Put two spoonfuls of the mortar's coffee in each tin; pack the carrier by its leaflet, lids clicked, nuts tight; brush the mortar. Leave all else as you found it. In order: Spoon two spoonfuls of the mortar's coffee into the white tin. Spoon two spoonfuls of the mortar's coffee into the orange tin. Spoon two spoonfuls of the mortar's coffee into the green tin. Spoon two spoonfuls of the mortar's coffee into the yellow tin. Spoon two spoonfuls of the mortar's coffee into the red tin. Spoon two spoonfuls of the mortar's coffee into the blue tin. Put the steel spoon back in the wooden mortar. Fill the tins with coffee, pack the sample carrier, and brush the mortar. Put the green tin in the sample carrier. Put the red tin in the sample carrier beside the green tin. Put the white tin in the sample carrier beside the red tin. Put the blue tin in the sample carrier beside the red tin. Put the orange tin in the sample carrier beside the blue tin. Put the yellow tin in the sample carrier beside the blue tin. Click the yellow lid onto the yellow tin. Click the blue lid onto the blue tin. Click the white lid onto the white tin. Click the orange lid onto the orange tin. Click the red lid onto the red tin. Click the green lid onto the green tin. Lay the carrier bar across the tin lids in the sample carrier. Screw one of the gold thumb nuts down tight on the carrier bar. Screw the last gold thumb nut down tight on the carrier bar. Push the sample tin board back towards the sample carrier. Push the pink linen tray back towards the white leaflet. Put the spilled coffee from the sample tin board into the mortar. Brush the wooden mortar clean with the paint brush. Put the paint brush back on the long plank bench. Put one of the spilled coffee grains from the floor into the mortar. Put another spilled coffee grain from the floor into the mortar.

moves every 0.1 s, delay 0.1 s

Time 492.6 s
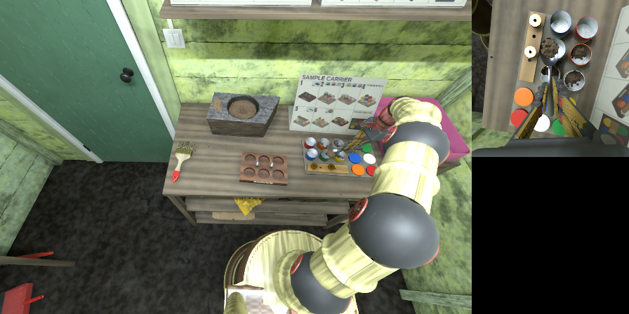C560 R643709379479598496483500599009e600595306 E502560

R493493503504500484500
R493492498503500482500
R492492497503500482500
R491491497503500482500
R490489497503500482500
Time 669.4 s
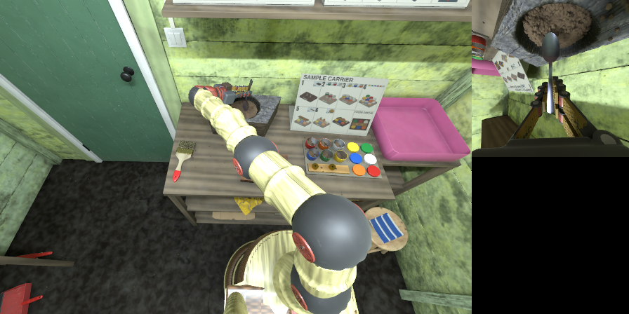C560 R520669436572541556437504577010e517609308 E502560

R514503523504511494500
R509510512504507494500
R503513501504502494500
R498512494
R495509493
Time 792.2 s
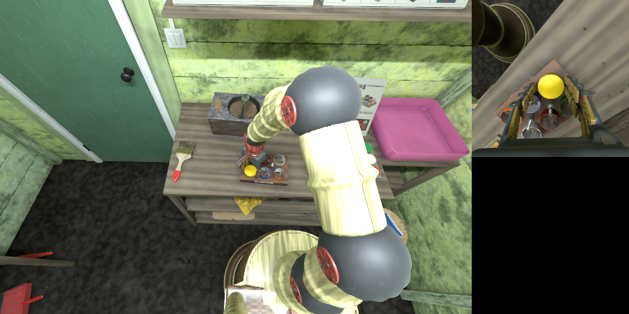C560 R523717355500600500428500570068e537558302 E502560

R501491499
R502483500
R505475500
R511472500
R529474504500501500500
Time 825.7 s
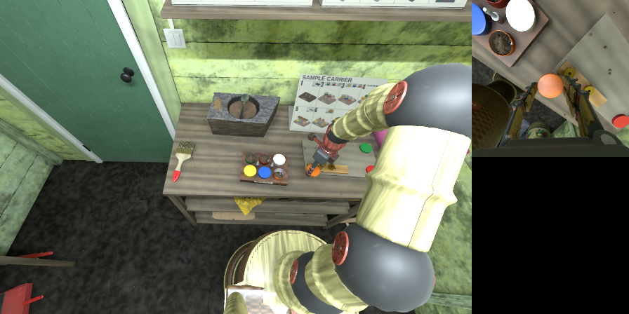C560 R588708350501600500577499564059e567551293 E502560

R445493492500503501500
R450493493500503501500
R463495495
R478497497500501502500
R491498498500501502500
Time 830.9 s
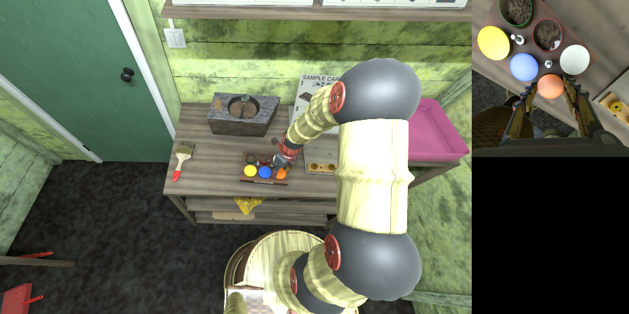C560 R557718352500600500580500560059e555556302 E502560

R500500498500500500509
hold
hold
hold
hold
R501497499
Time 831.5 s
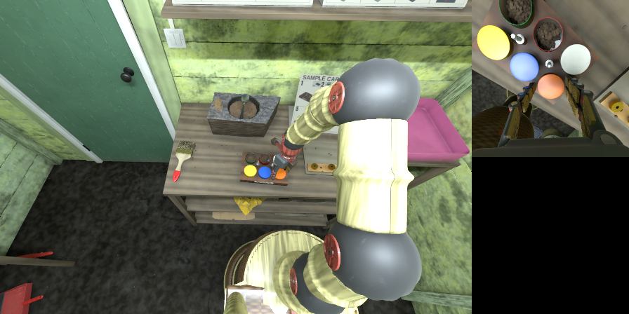C560 R557718351500600500580500560068e555556302 E502560

R501490499
R502483499
R507480500
R516481500
R537488502
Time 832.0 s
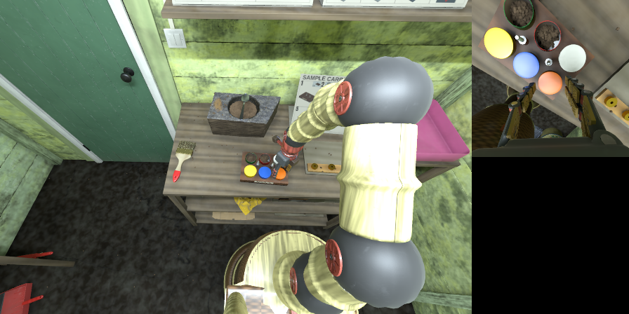C560 R559711352500600501580499560068e556551297 E502560

R556497503499499500500
R565501503
R566501503500499500500
R565500502
R564501502
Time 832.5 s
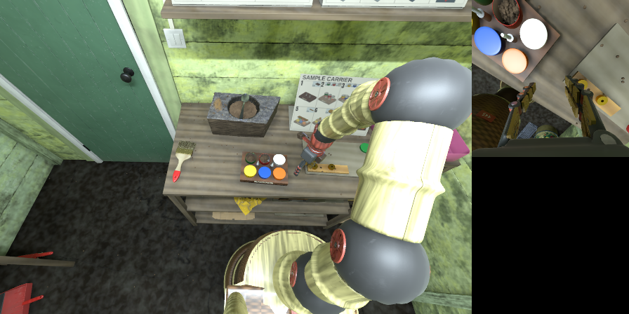C560 R586710353499600500579501561068e569553298 E502560

R564501503500499498500
R564501503
R565501503500499498500
R565501503
R564501503500499499500
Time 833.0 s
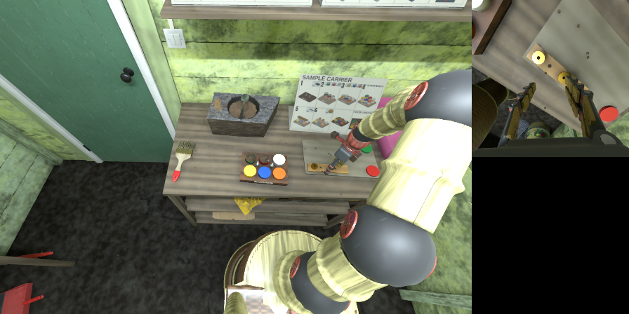C560 R624712354499600500578501562068e591561300 E502560

R564501503
R563501503501499498500
R563500503501499498500
R560500503
R555500503500499498500
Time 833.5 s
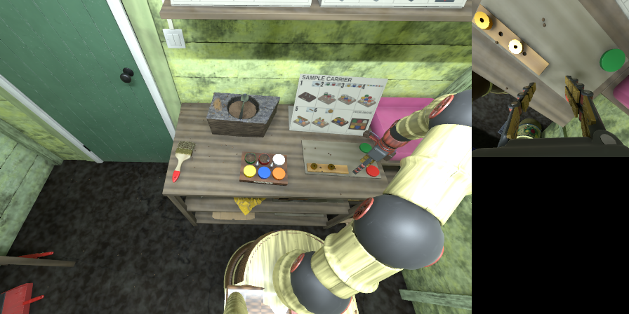C560 R659713356499600500578501563068e608572301 E502560

R541500502
R525499501
R511498500
hold
hold
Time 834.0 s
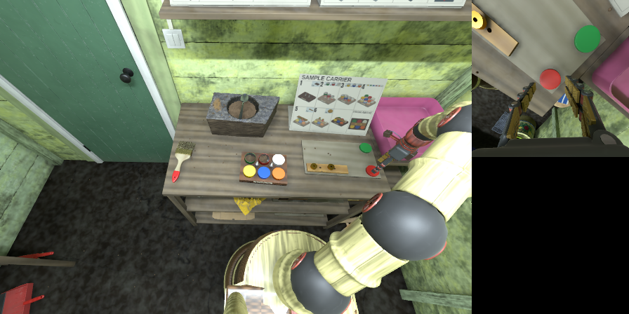C560 R675714357500600500577500564068e614577302 E502560

hold
hold
hold
R498498499
hold
hold
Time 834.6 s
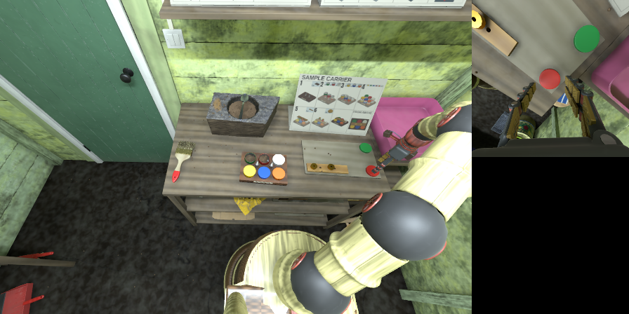C560 R674714357500600500577500564068e614577302 E502560

hold
R498504500
R498511500
R498517499
R499517499
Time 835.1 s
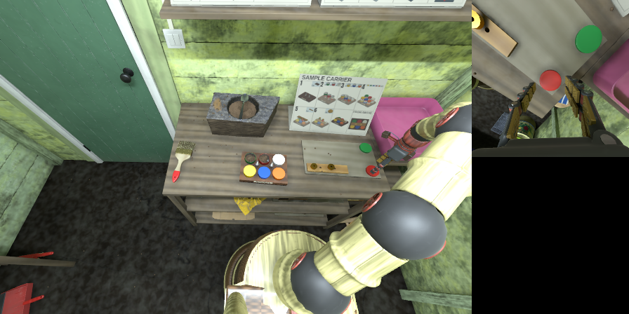C560 R674717357500600500577500564068e615579303 E502560

R498515499
R499511499
R498506498
hold
hold
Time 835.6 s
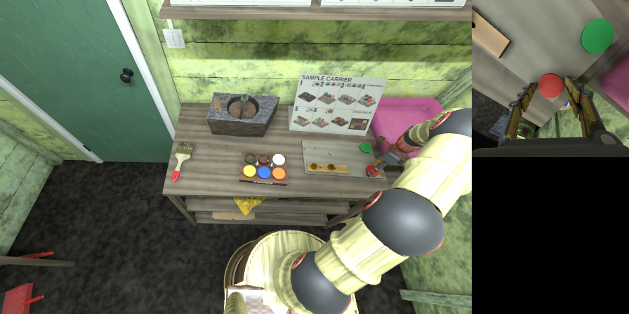C560 R674724357500600500577500564068e617583304 E502560

hold
hold
R499498499500500500477
hold
hold
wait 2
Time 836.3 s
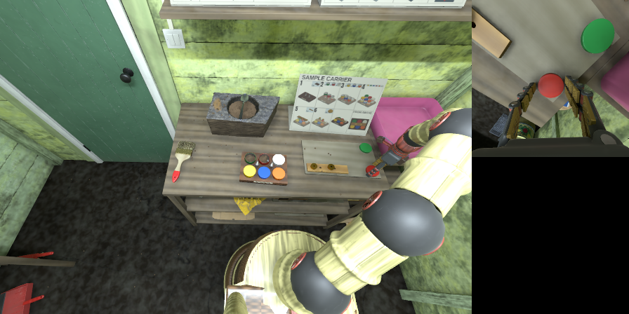C560 R674724357500600500577500564064e617583304 E502560

hold
hold
hold
hold
hold
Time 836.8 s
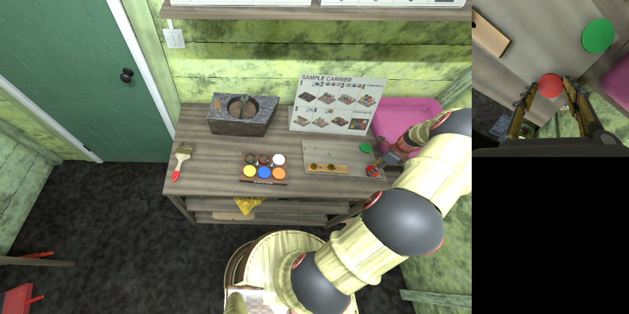C560 R674724357500600500577500564059e617583304 E502560

R499494499
R499486499
R495478500500499500500
R486473500500498501500
R471474502500497500500
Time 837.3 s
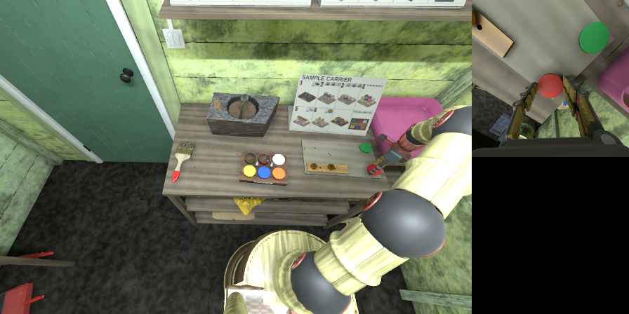C560 R672718357500600500576500565059e613577303 E502560

R452481503500496500500
R440487504500495500500
R438488505500494501500
R438488504499494501500
R439488504499494501500
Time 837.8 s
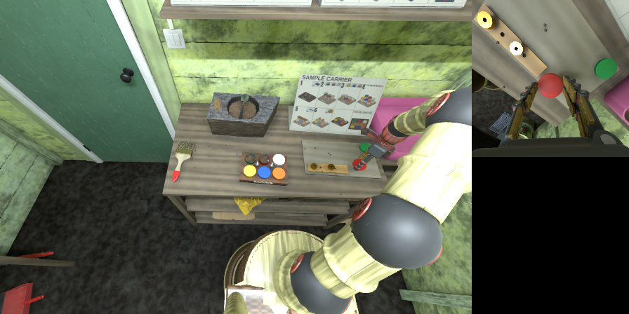C560 R645710360501600500570499571059e596564302 E502560

R438489504500495501500
R438491505500495501500
R438492505500494501500
R438493504500494502500
R438494504500494502500
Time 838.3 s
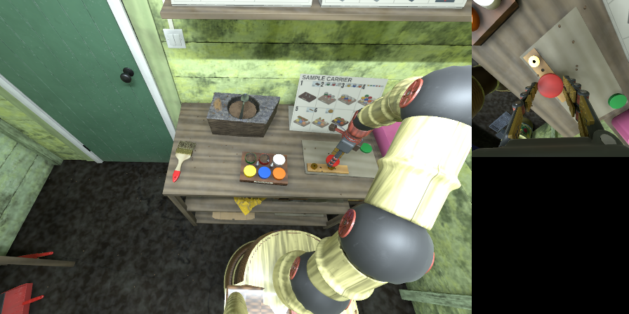C560 R612705363501600500562499578059e578556300 E502560

R437496505500494501500
R437497505500494501500
R437498505500494501500
R438499505500494501500
R438500505500494501500
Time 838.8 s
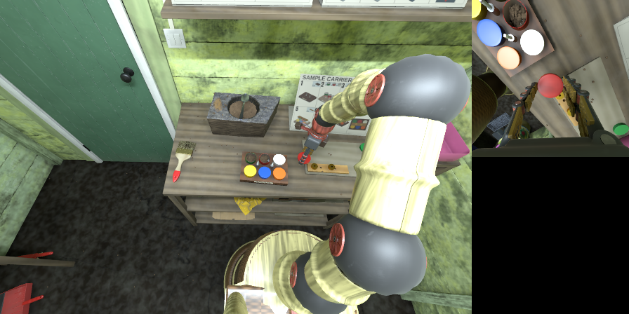C560 R578704366501600500553499585059e562553301 E502560

R439500505500495502500
R443500504500495502500
R454500504500496502500
R469499503501497501500
R484499501
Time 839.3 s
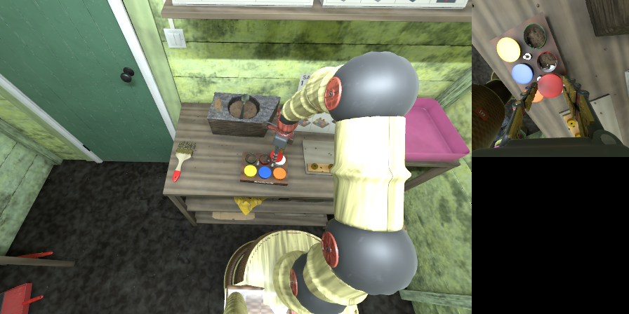C560 R550705369501600500545500589059e550554302 E502560

R495499500500499501500
hold
R501498500500500501500
hold
hold
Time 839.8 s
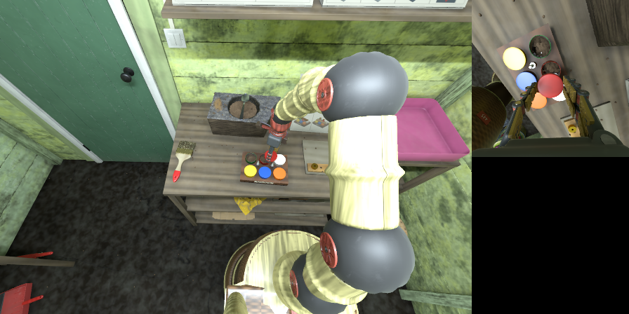C560 R547705369500600500544500590059e549554302 E502560

R495500502502500504500
R491503506505500509500
R492510505505500510500
R496516503504500508500
R499517501503501505500
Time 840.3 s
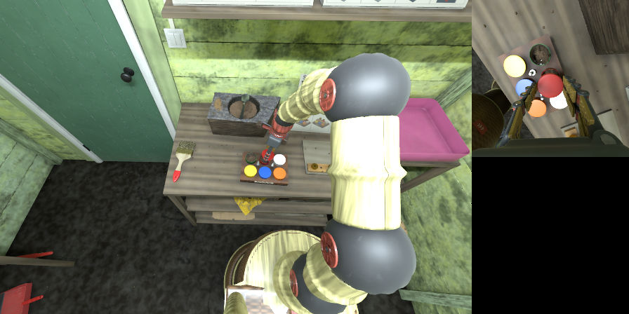C560 R543708371489599505544500590059e552556304 E502560

R501512500
R501508499
R500505499
R499502501
R498500502
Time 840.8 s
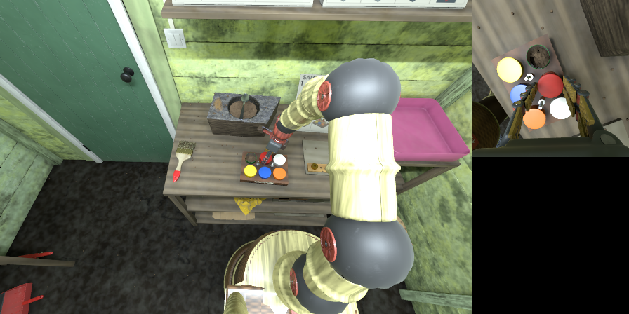C560 R543714372486599507545500589059e552559307 E502560

R497499500
R497499499499500498500
R497500500498500495500
R497501501496499493500
R498502500496499492500
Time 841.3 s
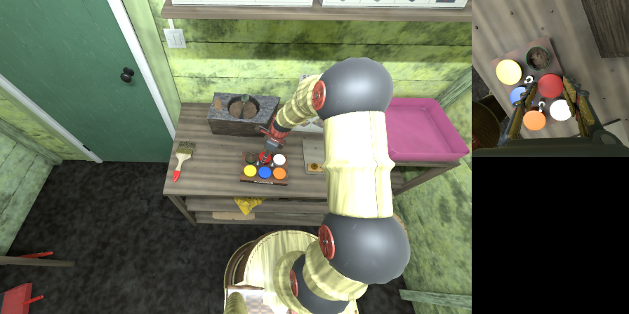C560 R541715372490599505545500589059e549560308 E502560

R499502500497500493500
hold
hold
R500498499
hold
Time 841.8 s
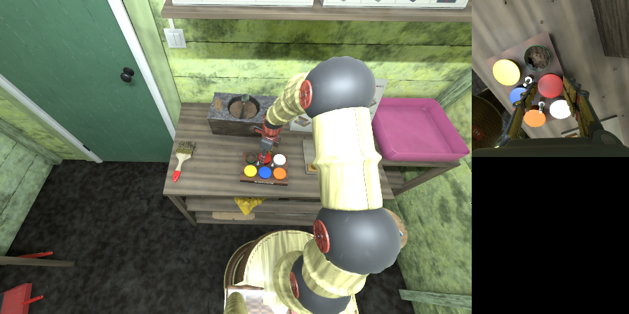C560 R541716372500600500544500590059e546561311 E502560

R500499499500500500500
R500502499
R501506499
R501508499
R501509499
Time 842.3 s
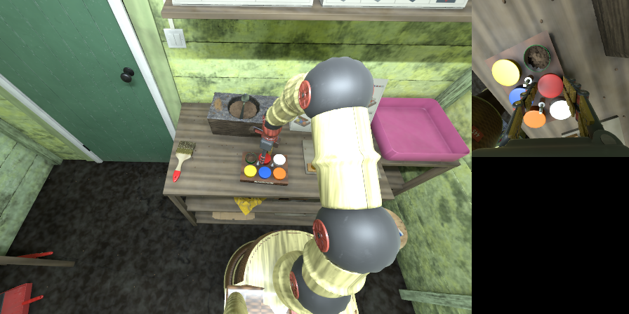C560 R541717373501600500544500590059e546562312 E502560

R500510499
hold
hold
R500504499
R500500499
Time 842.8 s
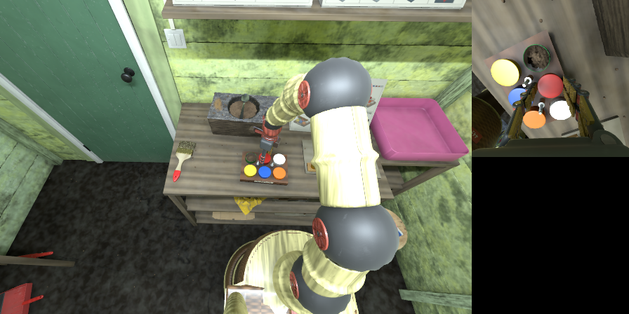C560 R541717374501600500544499590059e546562314 E502560

hold
hold
R500500499500500500510
R500500499500500500505
hold
